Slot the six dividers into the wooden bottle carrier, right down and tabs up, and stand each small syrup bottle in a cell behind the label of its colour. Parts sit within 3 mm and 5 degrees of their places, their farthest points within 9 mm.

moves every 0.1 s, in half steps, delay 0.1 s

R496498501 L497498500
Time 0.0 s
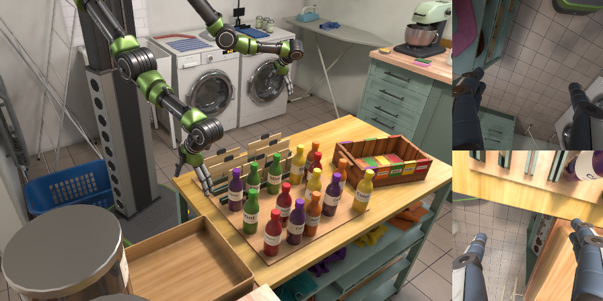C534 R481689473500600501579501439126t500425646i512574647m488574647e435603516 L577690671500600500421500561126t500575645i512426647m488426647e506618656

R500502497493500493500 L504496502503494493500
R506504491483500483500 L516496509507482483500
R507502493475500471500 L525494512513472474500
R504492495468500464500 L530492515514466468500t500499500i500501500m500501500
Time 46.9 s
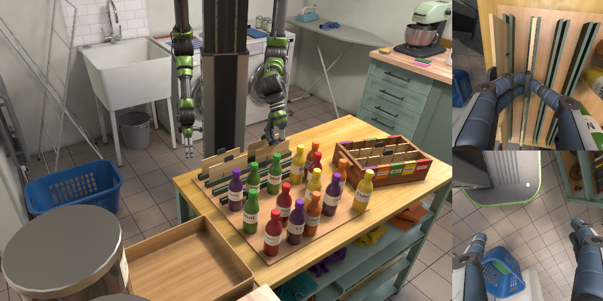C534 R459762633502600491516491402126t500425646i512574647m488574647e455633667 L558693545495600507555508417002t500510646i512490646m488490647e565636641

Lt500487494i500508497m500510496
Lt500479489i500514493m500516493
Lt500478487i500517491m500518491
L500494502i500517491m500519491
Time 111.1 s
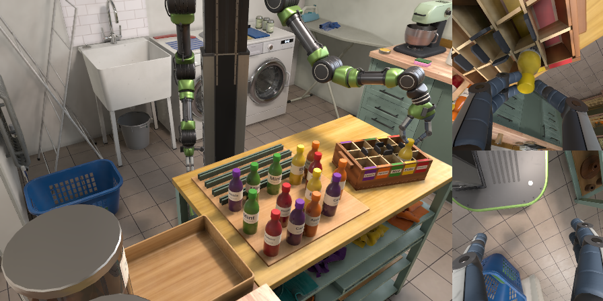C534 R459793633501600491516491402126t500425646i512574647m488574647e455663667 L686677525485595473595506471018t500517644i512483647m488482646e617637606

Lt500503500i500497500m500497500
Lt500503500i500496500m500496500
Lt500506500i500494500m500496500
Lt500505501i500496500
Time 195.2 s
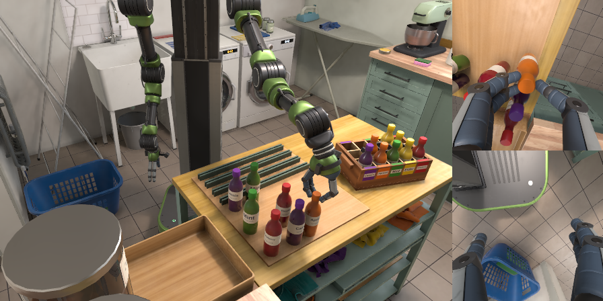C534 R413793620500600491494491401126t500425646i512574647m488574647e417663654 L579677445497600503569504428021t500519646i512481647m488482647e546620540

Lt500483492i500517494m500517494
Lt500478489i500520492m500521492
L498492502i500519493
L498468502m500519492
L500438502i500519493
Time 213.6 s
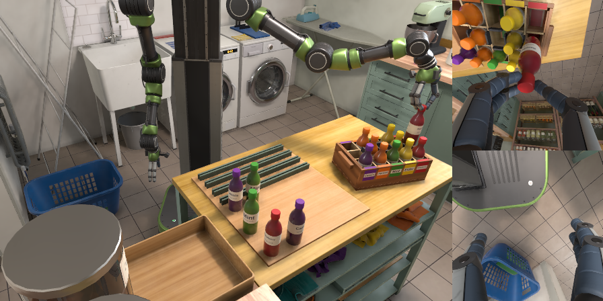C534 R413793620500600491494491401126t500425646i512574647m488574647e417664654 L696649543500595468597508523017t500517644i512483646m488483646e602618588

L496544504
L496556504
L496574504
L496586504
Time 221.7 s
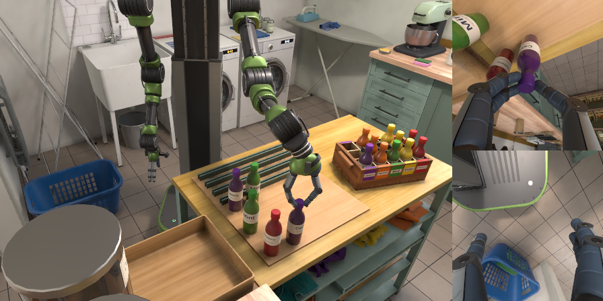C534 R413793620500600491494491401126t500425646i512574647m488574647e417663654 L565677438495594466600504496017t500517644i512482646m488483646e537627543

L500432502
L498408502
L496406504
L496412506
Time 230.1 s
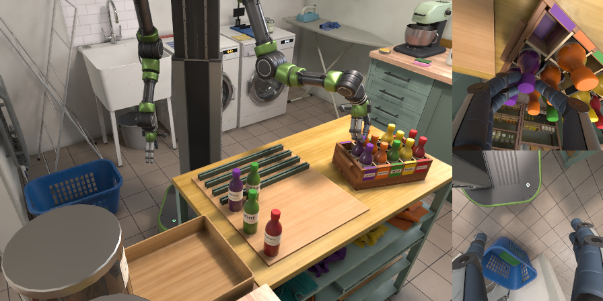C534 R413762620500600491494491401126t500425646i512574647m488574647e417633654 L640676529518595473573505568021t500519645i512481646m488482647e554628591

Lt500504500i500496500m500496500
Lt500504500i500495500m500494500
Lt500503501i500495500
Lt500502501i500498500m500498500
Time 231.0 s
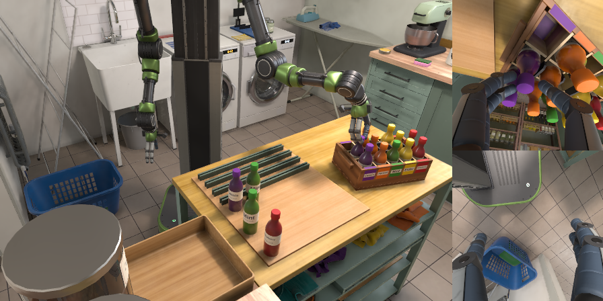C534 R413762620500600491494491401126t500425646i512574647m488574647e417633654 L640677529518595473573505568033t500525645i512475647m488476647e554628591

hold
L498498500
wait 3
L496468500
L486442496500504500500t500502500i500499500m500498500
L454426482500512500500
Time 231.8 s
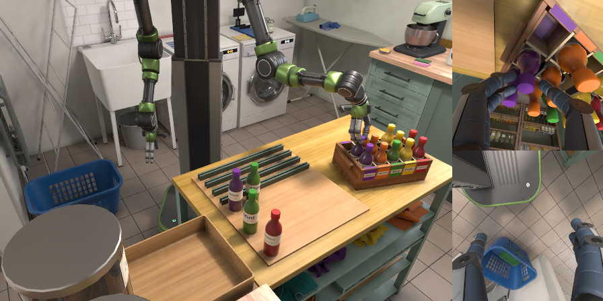C534 R413762620500600491494491401126t500425646i512574647m488574647e417633654 L640677529518595474573505568033t500525645i512475647m488476647e554628591

L416432468500524500500
L384448454500532498500i500499500
L366466446498538498500
L358480442498540500500
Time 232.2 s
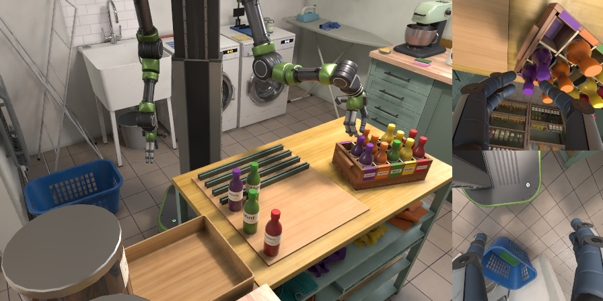C534 R413762620500600491495491401126t500425646i512574647m488574647e417633654 L631666525516595472579505561036t500527645i512474647m488474647e550630592

L356488442498540500500
L356494442500542500500
L358498442500542500500
L358498442500542500500
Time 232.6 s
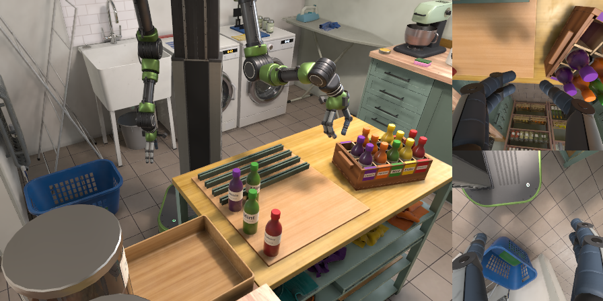C534 R413762620500600491494491401126t500425646i512574647m488574647e417633654 L608664515510594469590505543037t500527645i512474647m488474647e541633595

L358498440498540500500
L356498440498540500500
L356498440498542500500
L356498440498542500500
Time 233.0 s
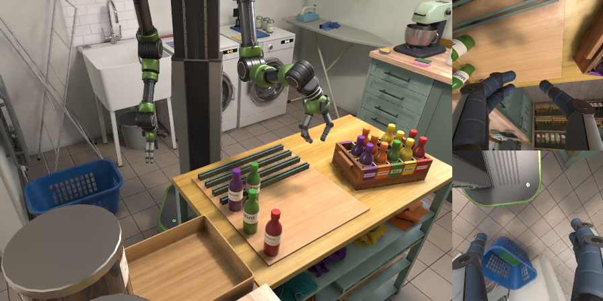C534 R413762620500600491494491401126t500425646i512574647m488574647e417633654 L586664506504594467597504522037t500527645i512474647m488474647e534634596

L356498442498542500500
L358500442498542500500
L358500442498540502500
L358504440498540502500
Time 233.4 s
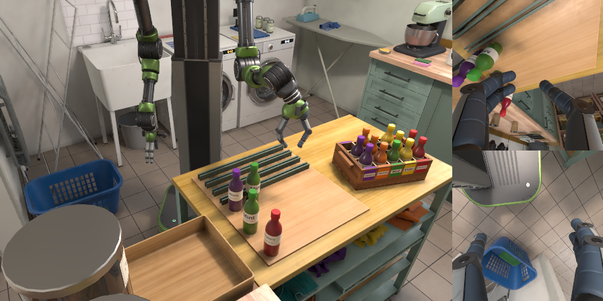C534 R413762620500600491494491401126t500425646i512574647m488574647e417633654 L564664496497594467600504500037t500527645i512474647m488474647e530634596

L360510442498540502500
L378520450498536500500
L402528460498530500500
L436526476
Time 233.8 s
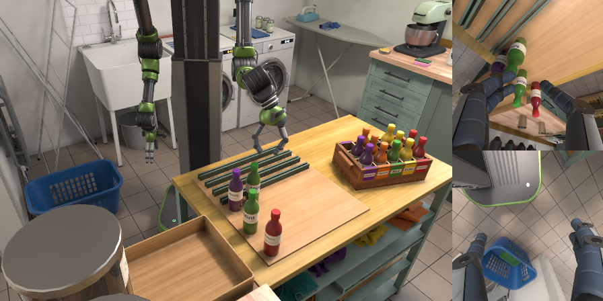C534 R413762620500600491494491401126t500425646i512574647m488574647e417633654 L542665487489594468598504479037t500527645i512474647m488474647e526634592

hold
hold
hold
hold
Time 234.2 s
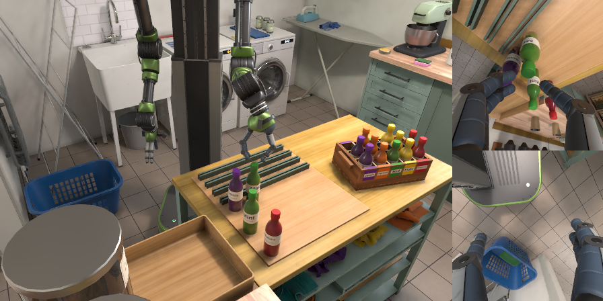C534 R413762620500600491494491401126t500425646i512574647m488574647e417633654 L534669483487594468596504471037t500527645i512474647m488474647e524633591

hold
hold
hold
L502498502
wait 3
L502514502
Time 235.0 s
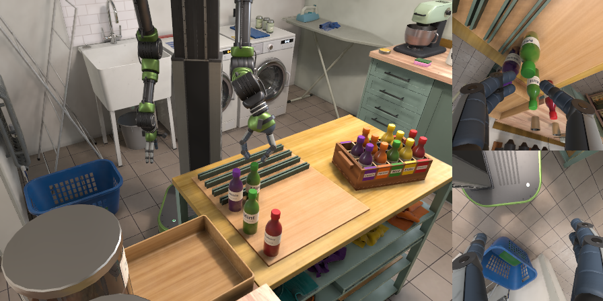C534 R413762620500600491494491401126t500425646i512574647m488574647e417633654 L534669483487594468596504471037t500527645i512474647m488474647e524633591

L502530500t500496500i500504500m500505500
L502544502t500495500i500505500
L500548502t500495500i500505500m500505500
L500536502t500495500i500505500m500505500
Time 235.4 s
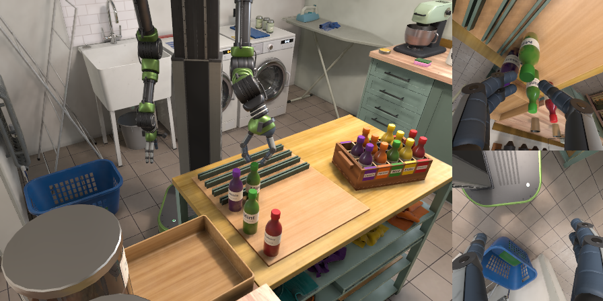C534 R413762620500600491494491401126t500425646i512574647m488574647e417633654 L535672483487594468596504471031t500524645i512476647m488477647e524633591

Lt500495500i500505500m500505500
L500508502t500495500i500505500m500505500
Lt500495500i500499500m500501500
Lt500495498i500504498m500504498
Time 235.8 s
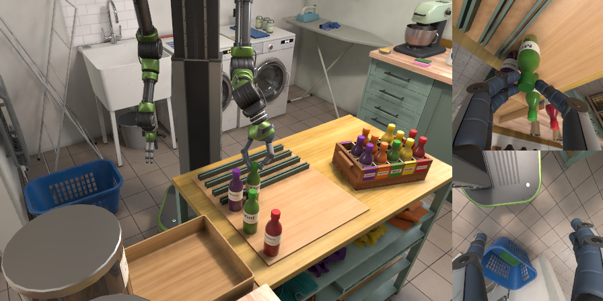C534 R413762620500600491494491401126t500425646i512574647m488574647e417633654 L535677483487594468596504471021t500519646i512481647m488481647e524634592

Lt500487494i500512496m500512496
Lt500480490i500519493m500519493
Lt500479489i500520492m500520492
L500494502t500479490m500520492
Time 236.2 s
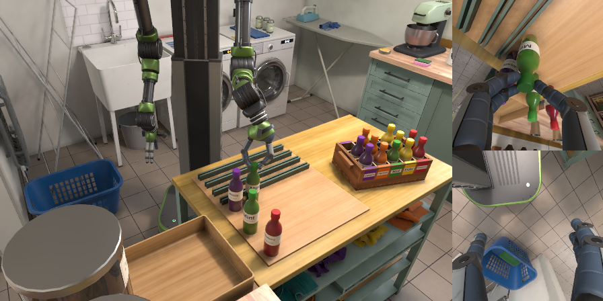C534 R413762620500600491494491401126t500425646i512574647m488574647e417633654 L535677483487594468596504471017t500516644i512481646m488482646e524634592

L500470502
L500440502i500519493
L500398500
L500366502
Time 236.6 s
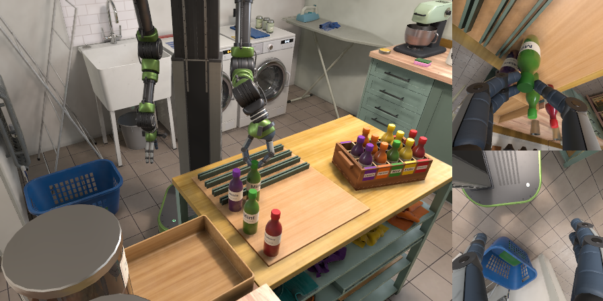C534 R413762620500600491494491401126t500425646i512574647m488574647e417633654 L535673483487594469596504471017t500516644i512482646m488482646e524634592

L504344504
L508338508500498500500
L520342512500494502500
L534350518500488502500
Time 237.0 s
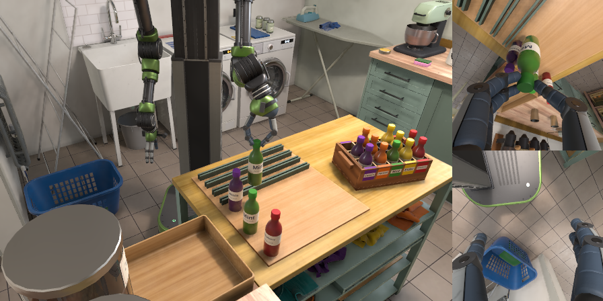C534 R413762620500600491494491401126t500425646i512574647m488574647e417633654 L536651483487594468596504472017t500516644i512482646m488482646e525632587

L556364526502480502500
L578380534502474500500
L600404544502466500500
L616428550502460500500
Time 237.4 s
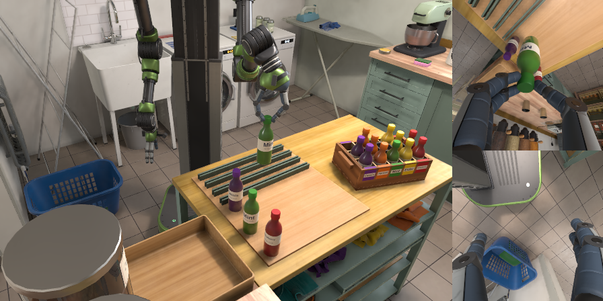C534 R413762620500600491494491401126t500425646i512574647m488574647e417633654 L544631487490594467598504482017t500516644i512482646m488482646e527629579

L626452556502456500500
L634470558502454500500
L636484560500454500500
L638490560500452500500
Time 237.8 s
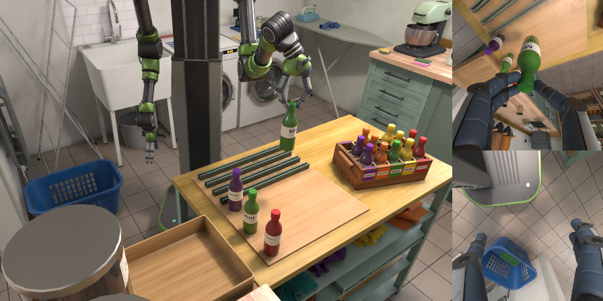C534 R413762620500600491494491401126t500425646i512574647m488574647e417633654 L564624495497594467600505505017t500516644i512482646m488482646e533627576

L636492560500452500500
L636494560502452500500
L636494560502452500500
L638494560502452500500
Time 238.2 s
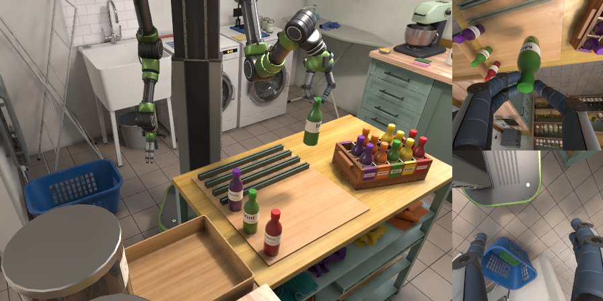C534 R413762620500600491494491401126t500425646i512574647m488574647e417633654 L586624503505594467595506530017t500516644i512482646m488482646e541626577

L638494560502452500500
L636494560500452500500
L636492560500452500500
L636492560500452500500
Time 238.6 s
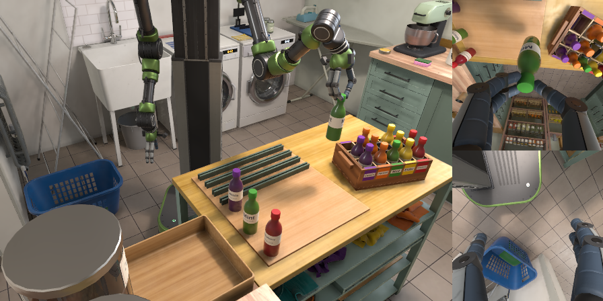C534 R413762620500600491494491401126t500425646i512574647m488574647e417633654 L608624512512595470584506553017t500516644i512482646m488482646e549624577

L636492560500452500500
L636492558500452500500
L636492558500452500500
L636492558500452500500
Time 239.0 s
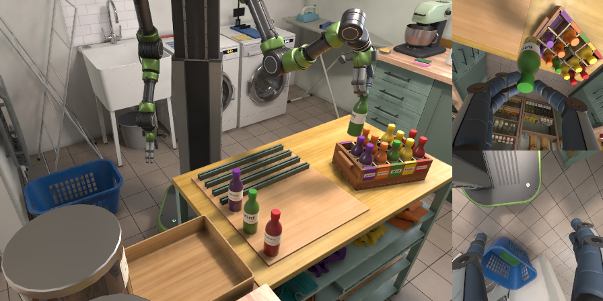C534 R413762620500600491494491401126t500425646i512574647m488574647e417633654 L630624521519595474568506573017t500516644i512482646m488482646e560619576

L636492560502452500500
L634494560502452500500
L630508558500454498500t500480491i500520492
L620528554500456498500
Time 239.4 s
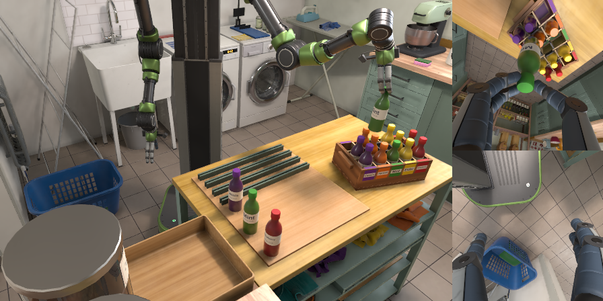C534 R413762620500600491494491401126t500425646i512574647m488574647e417633654 L652625529524595481547506588017t500516644i512482646m488482646e572612575

L594564542500466498500
L562596530500476500500
L530608518
L508600510
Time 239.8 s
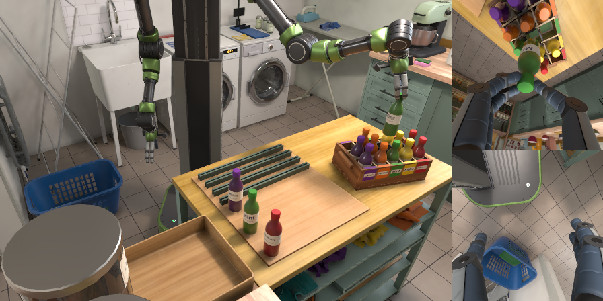C534 R413762620500600491494491401126t500425646i512574647m488574647e417633654 L668635535527595486530506595017t500516644i512482646m488482646e581606576

L498566504
L494534502498500498500
hold
hold
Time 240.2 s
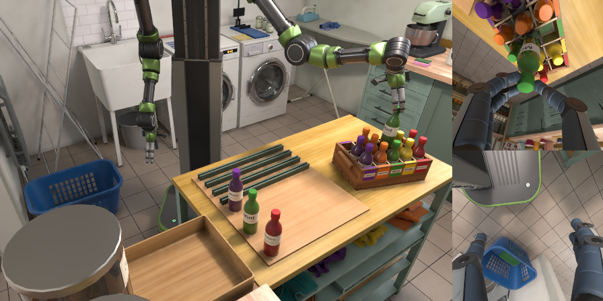C534 R413762620500600491494491401126t500425646i512574647m488574647e417633654 L668647536527595486529506596017t500516644i512482646m488483646e580607578

hold
hold
hold
hold
L494488504
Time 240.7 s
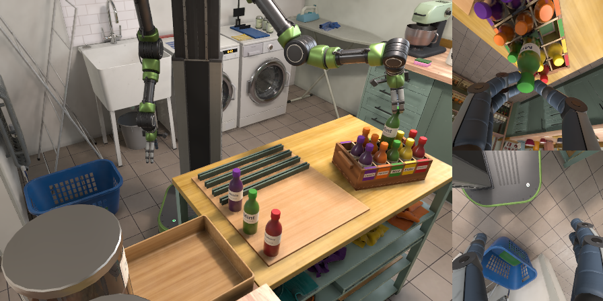C534 R413762620499600491494491401126t500425646i512574647m488574647e417633654 L668647536528595486529506596017t500516644i512482646m488483646e579608578

hold
hold
hold
hold
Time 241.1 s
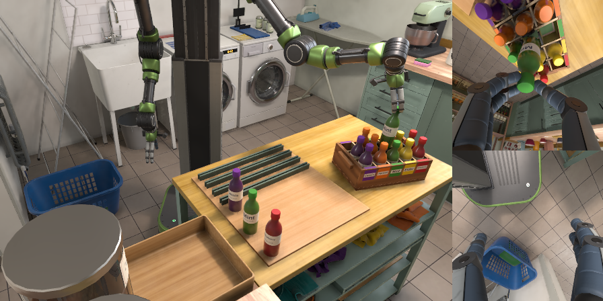C534 R413762620500600491494491401126t500425646i512574647m488574647e417633654 L668647536528595486529506596017t500516644i512482646m488483646e579608578

L494496504
L494500506
L494510506
L496520506
L496530504
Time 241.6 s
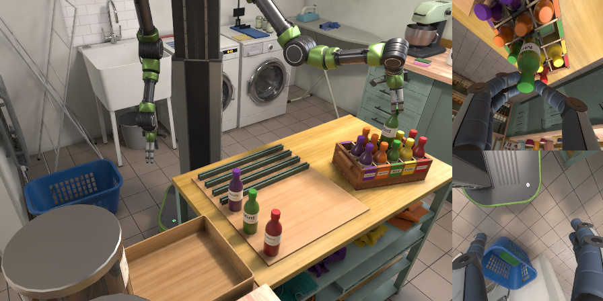C534 R413762620500600491494491401126t500425646i512574647m488574647e417633654 L668648536528595486529506596017t500516644i512482646m488483646e579609579

L496536504
L496544502
L496556504
L496574504
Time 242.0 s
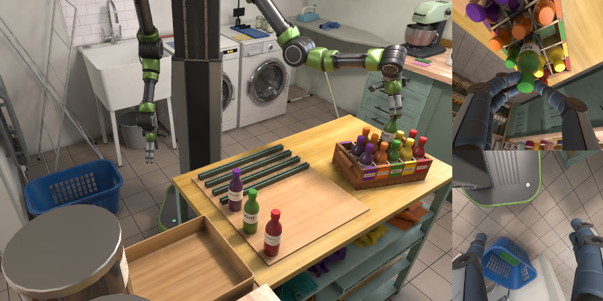C534 R413762620500600491494491401126t500425646i512574647m488574647e417633654 L668654536527595486529506596017t500516644i512482646m488483646e578609579

L496588504
L496588504
L496576502
L496556502
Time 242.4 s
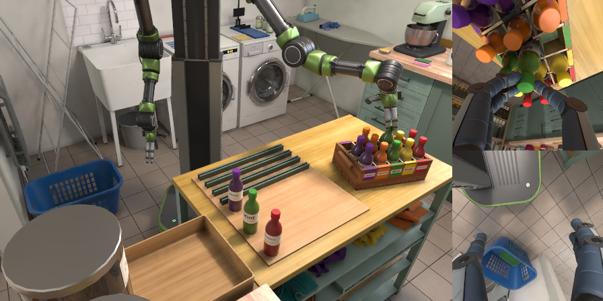C534 R413762620500600491494491401126t500425646i512574647m488574647e417633654 L668668536527595486529506596017t500516644i512482646m488483646e578610579

L496540502t500485494i500515494m500515494
L496522504t500495498i500505498m500505498
Lt500501500i500499500m500499500
Lt500502500i500498500m500498500
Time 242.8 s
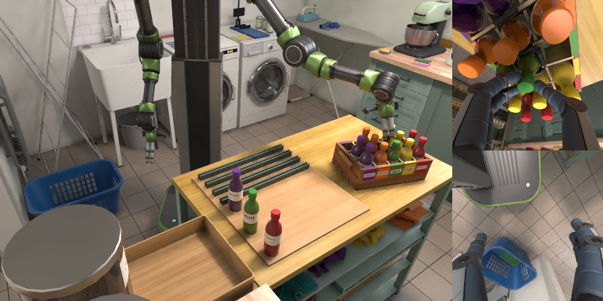C534 R413762620500600491494491401126t500425646i512574647m488574647e417633654 L668676536528595486529506596018t500517645i512482646m488482646e578609579

L496502504t500503500i500497500m500497500
Lt500504500i500496500m500496500
Lt500505500i500495500m500495500
Li500496500
